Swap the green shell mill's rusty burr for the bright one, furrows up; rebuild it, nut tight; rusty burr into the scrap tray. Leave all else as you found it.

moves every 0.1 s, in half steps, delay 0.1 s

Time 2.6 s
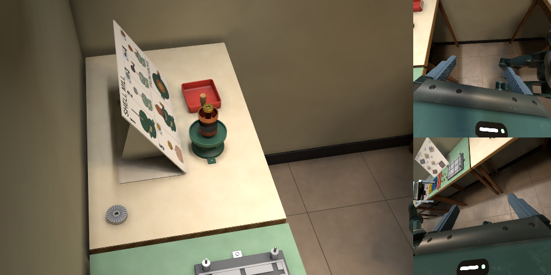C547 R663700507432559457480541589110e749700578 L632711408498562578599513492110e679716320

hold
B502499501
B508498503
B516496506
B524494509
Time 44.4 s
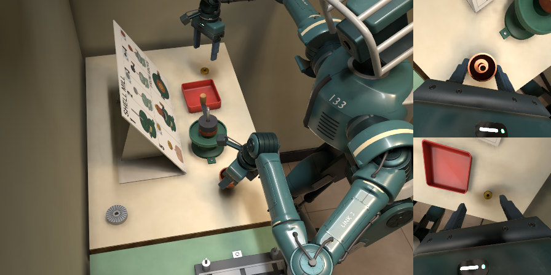C547 R500737568487599492438499579076e568703611 L516760451468591525562500579057e553724367

R495428441481516525500 L500524500
R496428442481516525500 L499510498
R498432446483516523500
R497446457485514519500
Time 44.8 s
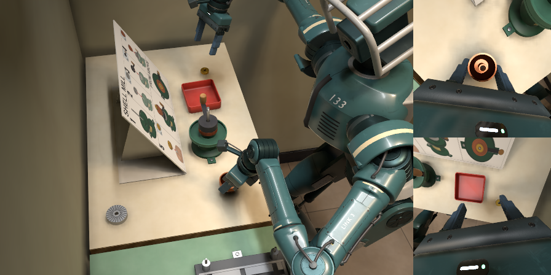C547 R499722556468593482448499586076e568702611 L516762452468591525562500579057e553726366

R495462468490508513500
R496480482495504506500
hold
hold
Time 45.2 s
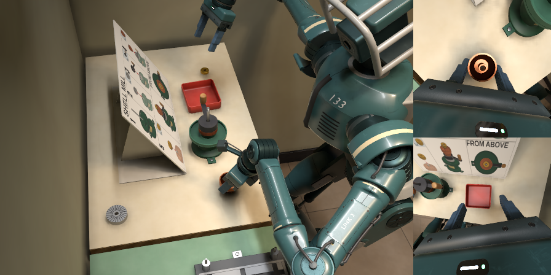C547 R499717552462590479452500588076e567702611 L516762452468591525562500579057e553726366

hold
hold
L500500500500500500500
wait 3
L500500500500500500521
L500502500
L499504498499500498500
hold
hold
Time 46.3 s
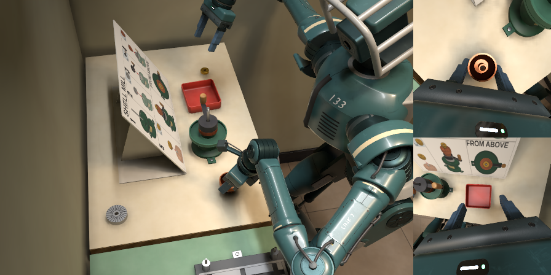C547 R499717552462590479452500588076e567702611 L516762451468591525562500579061e553726367

hold
hold
hold
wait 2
L500496500
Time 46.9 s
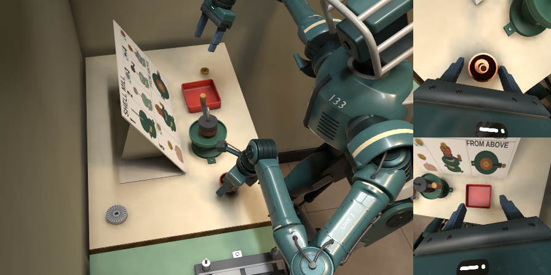C547 R499717552462590479452500588076e567702611 L516763451468591525562500579078e553726367

L500476500
L500450503502500499497
L498422507
L494402515500500500500
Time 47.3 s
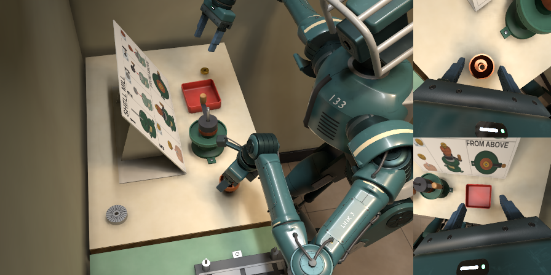C547 R499717552462590479452500588076e567702611 L515753452469591526562499579075e551721367

L489392529
L486392541
L481404558
L475418572
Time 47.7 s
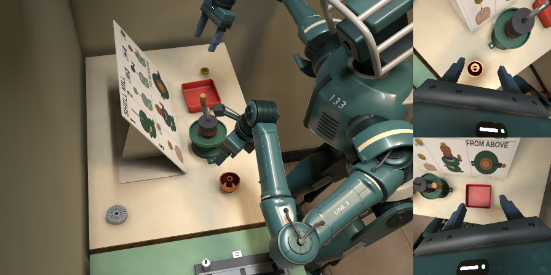C547 R499717552462590479452500588076e567702611 L512731460468591525562500579075e540709377

L468440589
L464464597
L463486605
L462504601
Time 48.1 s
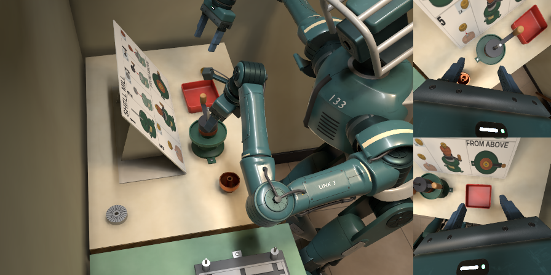C547 R499717552462590479452500588076e567702611 L505722480469592525562500579075e530701397

L471542573
L481582535
L492592509
L497574500
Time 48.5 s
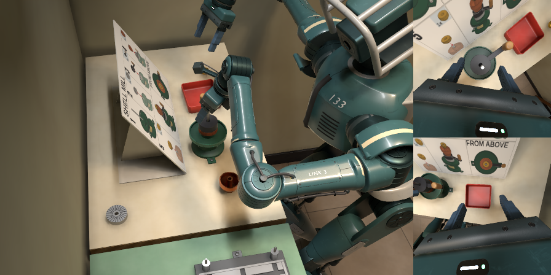C547 R499717552462590479452500588076e567702611 L501735490468592525562500579075e528706405

L500548500
L500528500
hold
L502504499
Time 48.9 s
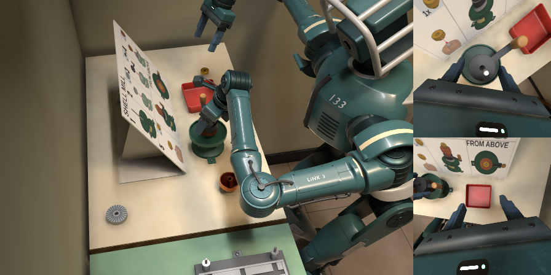C547 R499717552462590479452500588076e567702611 L501742490468591525562500579075e528710404

L502500499500500500466
L500500500
hold
hold
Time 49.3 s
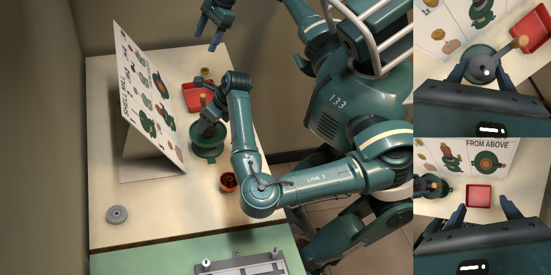C547 R499717552462590479452500588076e567702611 L501742490468591525562500579055e528710404

hold
hold
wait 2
L500480500
L500460500
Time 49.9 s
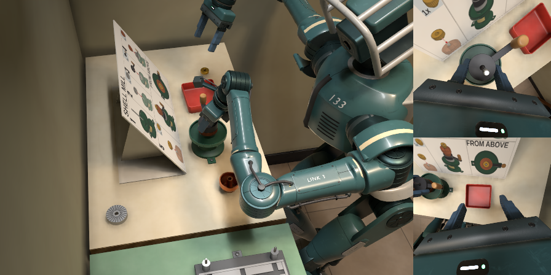C547 R499717552462590479452500588076e567702611 L501742490468591525562500579054e528710404

L500440500
R502500496 L500432500
R502502473 L500428500
R502502448 L499432496
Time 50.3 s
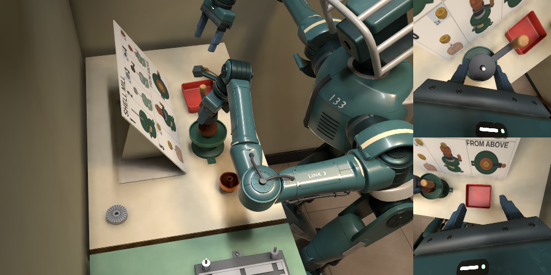C547 R499717551462590479452500588076e566702610 L501730490468591525562500579054e527702406

R502504418 L499440473
R504506398 L497456444
R506506387 L497480414
R506506387 L494500398
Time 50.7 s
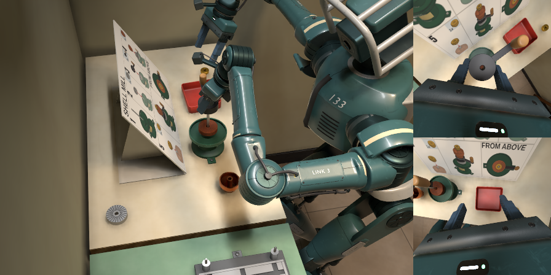C547 R500719533462590479452500588076e549701604 L500719482468591525562500579054e530699398

R506506387498500501500e404482435 L495518392
R507506388e411478428 L497532398
R506504387 L496548404
R505510389 L497560411
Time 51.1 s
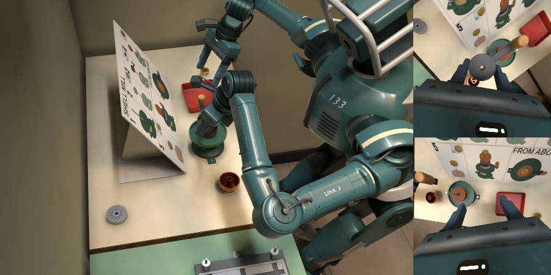C547 R501720510461590479452500588076e529697588 L500723460468591525562500579054e539706379

R502530405 L497572421
R500556424 L496578427
R496582455 L497582431
R495596481 L497584431
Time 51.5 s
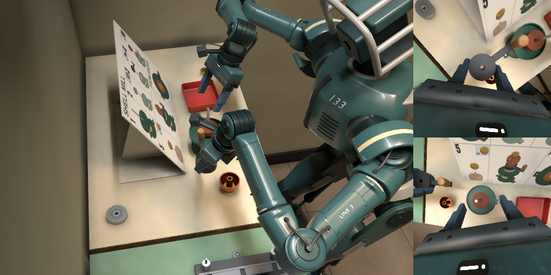C547 R501728491461590479452500588076e518700574 L499739444468591525562500579054e551716366

R499586498 L497586441
R500564503 L499586453
R498538501 L500574474
R498520501500500500465 L501558492
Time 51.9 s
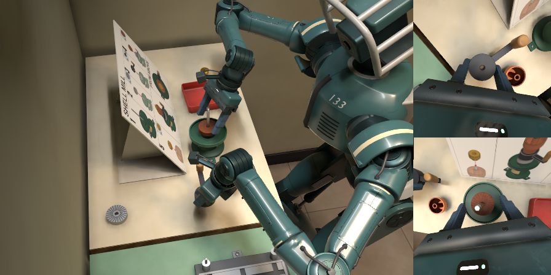C547 R501744490461590479452500588076e519707575 L499757432469591525562499579054e561723360

R501510502 L500540500
L500522500
R500500500
hold
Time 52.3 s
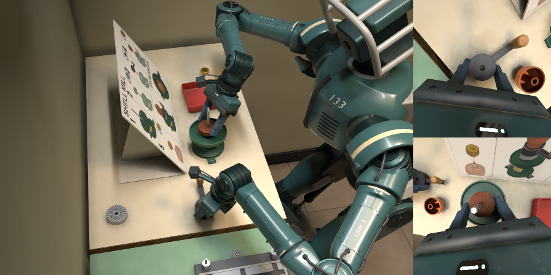C547 R501746490461590479452500588055e519708576 L498764432468591526562500579054e562726360

hold
L500500500
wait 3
R498476501 L500502500500500500522
R498448501 L500504500
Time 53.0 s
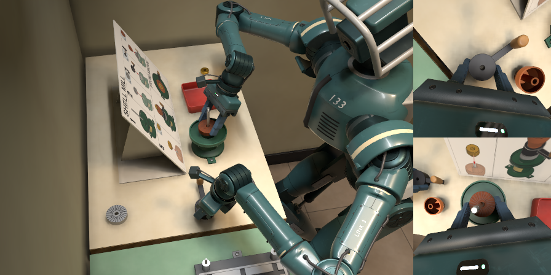C547 R501745490462590479452500588054e519707575 L498764432468591526562500579058e562726360

R500428500
R500420500 L501494502
R501418502 L501466502
R499418506 L498434501
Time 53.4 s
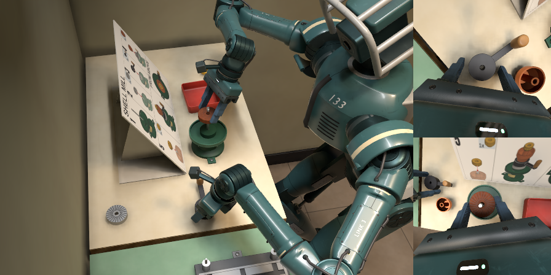C547 R501730490462590479452500588054e518700574 L499762432468591526562499579076e562725360

R501430527500506500500 L490408500500496500500
R500452556500516500500 L479408499500490500500
R503476582500522500500 L448440498500480500500
R502496597500526500500e555502574 L418486495500468503500
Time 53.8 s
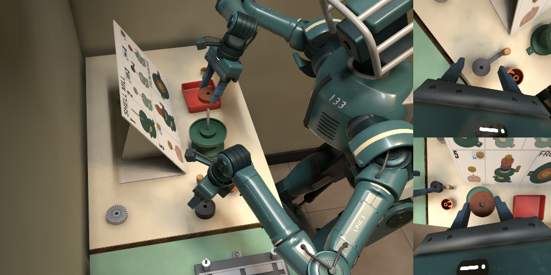C547 R501719500460590483461500592054e522696580 L493745432466591523556500583076e555718362

R500514604500528500500e566510578 L402512495500462503500
R500526601500528500500 L402516495501460504500
R501542593500526500500 L405516495501460504500
R502558587500526500500 L404518494501460504500
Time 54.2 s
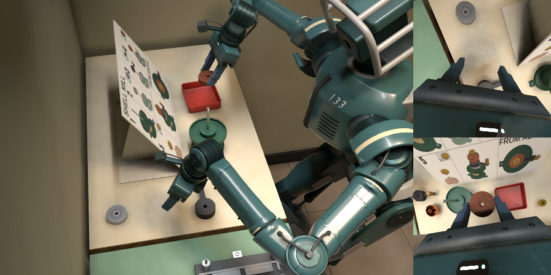C547 R501724521457590491480500598054e537700596 L473748431459590513530500595076e546718372

R500570576500522500500 L404518494501462504500
R500578568500520500500 L403518492501460504500
R502578562502516499500 L405516492499460506500
R502572554500514500500 L414516493499464506500
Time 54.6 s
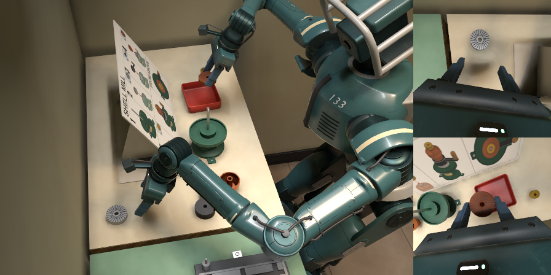C547 R501740536456590497494500600054e553705606 L453751429456590501503500600076e536717385

R502558544500512500500 L428512495501472504500
R502540532500508500500 L449508496500480503500
R501518514500504500500 L475506497500488503500
L492504499
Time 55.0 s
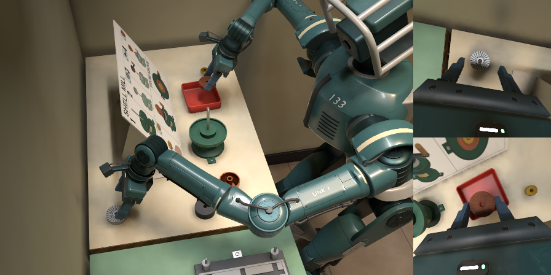C547 R501750543456590500501500600054e561705609 L442753429455589494487500599076e531716395

L499500498
hold
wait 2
R480520498 L492522496
R462544497 L487542493
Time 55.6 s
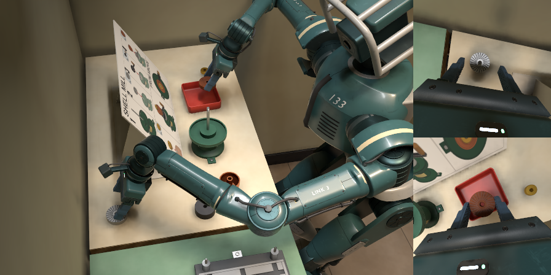C547 R501750543456590500501500600054e560706609 L441753428454588494486500599076e531716396

R468562497 L488552494
R489560499 L493544498
R500544500 L499530498
R501526502 L500520500
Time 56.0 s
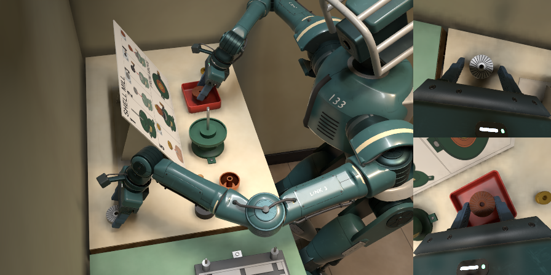C547 R496762543456590500501500600054e557709607 L439763427454589494486500599076e531720397

R500512500 L499508498
L500502500
hold
L500502500500500500465
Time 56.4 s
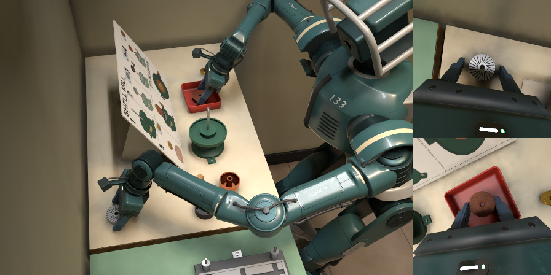C547 R496764543456590500501500600054e557709607 L439765427454588494486500599076e532721397

hold
hold
hold
hold
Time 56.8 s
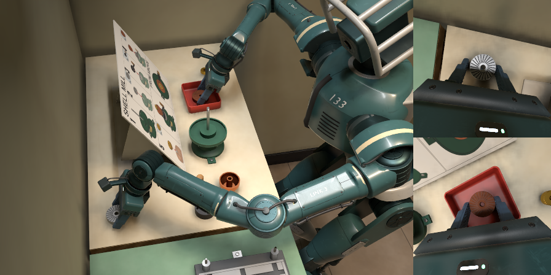C547 R496764543456590500501500600054e557709607 L439765427454588494486500599054e532721397

hold
hold
hold
R500500500500500500500
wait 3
R500502500500500500516 L500476500
L501448502
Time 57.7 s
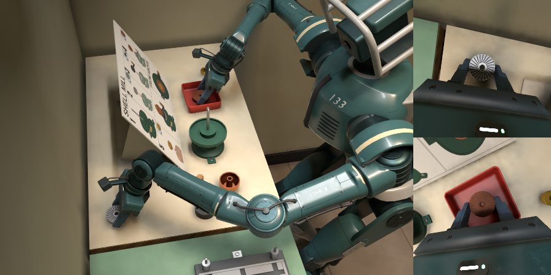C547 R496764543456590500501500600054e557709607 L439764427454589494486500599054e532720397

R501502502 L511416504500502500500
R501494502 L527404509500506500500
R503466500 L552410515498512501500
R501436502500500497479 L577428524500518500500
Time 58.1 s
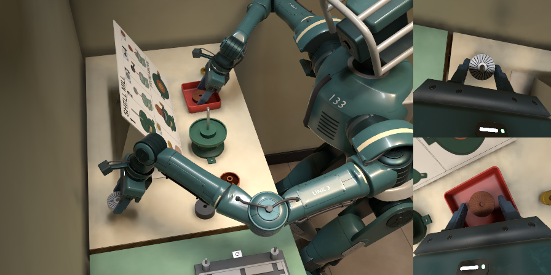C547 R496762543456590500501500600070e558709608 L445746429453588496491500600054e532713392

R502424509502494496500 L591444528500522500500
R503430520504488492500 L595450530500522500500
R504448535506480488500 L599452532500522500500
R505466542506472485500 L597452531502522499500
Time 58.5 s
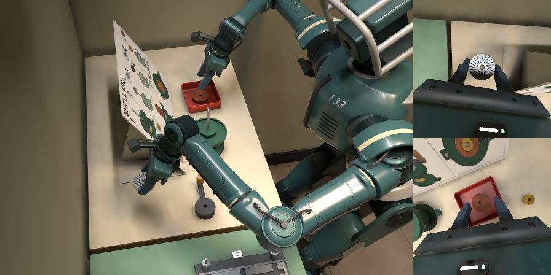C547 R496747547461592499492498600049e560705609 L465735436453588503507500600054e538712381

R506476546506470482500 L597452531502522499500
R507478545506470482500 L598452535500522500500
R507478545506470482500 L591456548499524498500
R506476546508470484500 L583460565499524498500
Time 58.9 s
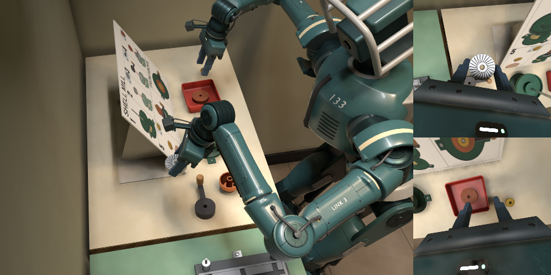C547 R498742556474596496470496595049e565704610 L485726443454588511523500597054e541709377

R506478546508470484500 L568468581500524500500
R506478546506470482500 L560476593500524500500
R505478549506470482500 L556484601500524500500
R507478548508470484500 L553494601502524499500
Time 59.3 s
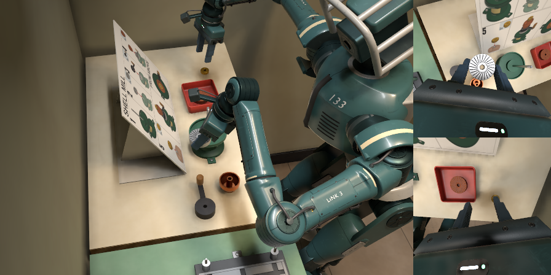C547 R499738566487599496449497586049e565703610 L498721462457588518539501592054e535705386

R506476546508470484500 L552498599502524499500
R505478542506474485500 L548500592500522500500
R504484535506478488500 L540502575500518500500
R504490525505484491500 L528502552500512500500
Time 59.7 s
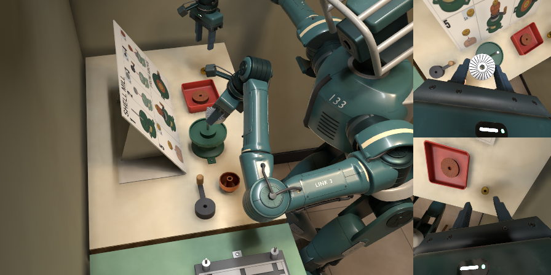C547 R500733575498600498433500575049e563703610 L508721481460589524553501585054e529703399

R501494512 L512500526503506500500
L505498509
L502498499500500500500
hold
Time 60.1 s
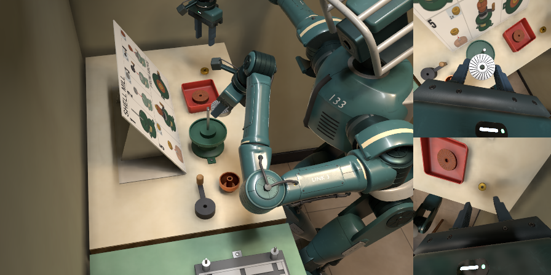C547 R500732577500600500431500572049e562703609 L510721484461588526555500583054e529703401

L495498504
L475498517
L456500529
L456508529
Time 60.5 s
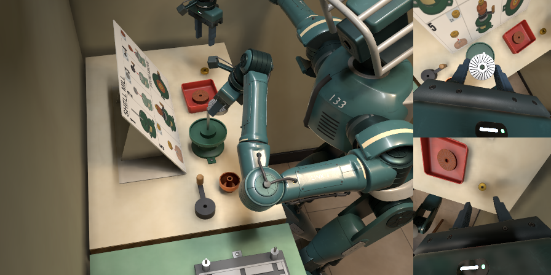C547 R500732577500600500431500572049e562703609 L505721487461589526555500583054e528703404

L470514521
L486518508
L497522502
L500534500
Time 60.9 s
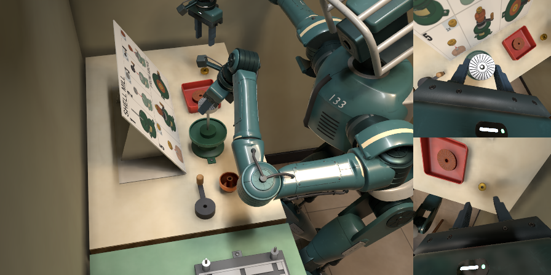C547 R500732577500600500431500572049e562703609 L501725490461588526555500583054e527704406

L500548500
L502560499
L500566497
L500564500
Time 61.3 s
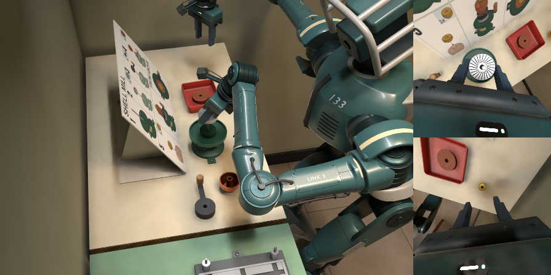C547 R500732577500600500431500572049e562703609 L501737490461588526555500583054e528711404

L500556500
L502540499
L502524499
hold
